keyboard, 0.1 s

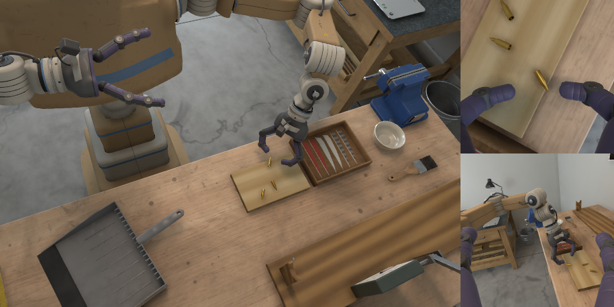R -99 487 431, 96 7 27, 25 20 -95, 126, tips 0 -74 146, 0 74 147. L 212 823 426, -24 89 -40, -78 6 62, 43, tips 0 30 130, 0 -29 131. Camera 868, 9 88 46, 99 -11 0

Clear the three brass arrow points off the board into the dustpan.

L> a2 f5 s2 x13
